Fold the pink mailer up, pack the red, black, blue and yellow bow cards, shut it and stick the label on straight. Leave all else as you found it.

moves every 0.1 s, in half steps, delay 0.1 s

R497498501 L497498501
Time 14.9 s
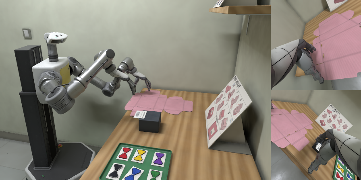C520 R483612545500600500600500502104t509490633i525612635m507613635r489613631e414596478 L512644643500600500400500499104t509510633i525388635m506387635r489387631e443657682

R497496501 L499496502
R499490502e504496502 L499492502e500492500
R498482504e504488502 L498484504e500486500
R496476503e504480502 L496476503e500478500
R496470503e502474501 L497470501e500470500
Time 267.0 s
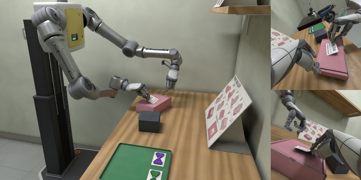C520 R520632571563578493567442454000t517544634i530553635m502555635r489547560e429593511 L554627590476597497509506599010t517468622i518431623m507453580r489456571e491564645

Rt495533483i493486493
R497498501502504501500t494531484i495480491m499488493
R497496501506512501500t494531484i494481491m498489494
R497494501511518501500t494531484
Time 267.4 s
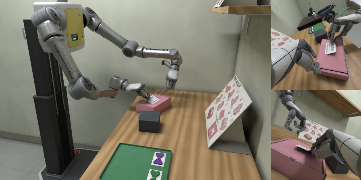C520 R520632571562578493567442453000t518545633i526556635m509555635r489547560e429594513 L554627590476597497509505599010t517468622i518431623m507453580r489456571e491564645

R499494502511520501500t494531484i495481491
R499496502509516500500t494531484m498487493
R498500499504510500500t494531484i494483491m499487492
R497504496t494531484i493485493m500485491
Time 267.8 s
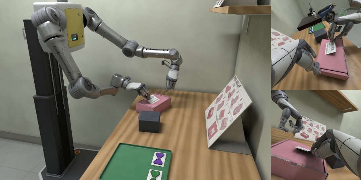C520 R520632571561579491560446441000t518545633i528554635m503556635r489547560e428595518 L554627590476597497509506599010t517468622i518431623m507453580r489456571e491564645

Rt494532484m503483489
Rt494531484i495481491m501485491
Rt493529485i500476488m499491495
Rt493529485i499476488
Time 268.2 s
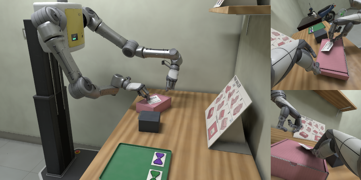C520 R520632571561579490560446441000t518546633i523557636m508554634r489547560e428595518 L554627590476597497509505599010t517468622i518431623m507453580r489456571e491564645

R500492500t491525488i497484492m498491495
R501484498t491522490i496488494
R504480495t492520492i496491496m499491495
R506480492t493518493i495493497
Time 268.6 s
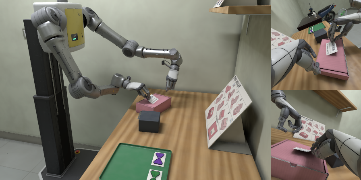C520 R521630571561579490560446441000t518545633i527555635m507557636r489547560e428595518 L554627590476597497509506599010t517468622i518431623m507453580r489456571e491564645

R505484494t493517493i497490496m500492496
Rt493516494i497490496
Rt493515494m500493496
R498498499t494515494i497491496m499494497
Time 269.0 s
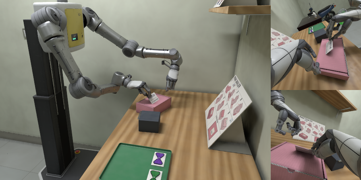C520 R522628570561579490560447441000t518544633i526555635m508556635r489547560e429595517 L554627590476597497509505599010t517468622i518431623m507453580r489456571e491564645

Rt494515494
Rt494514495
Rt494514495
R497500501500502500500t494514495
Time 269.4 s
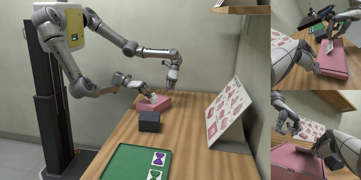C520 R522628570561579490560446441000t518544634i526556635m507557635r489547560e429595517 L554627590476597497509505599010t517468622i518431623m507453580r489456571e491564645

R496500505500508500500t494514495
R493504506500510500500t494514495i497492497
R490510507t494514495
R491514505t494514495e504500506
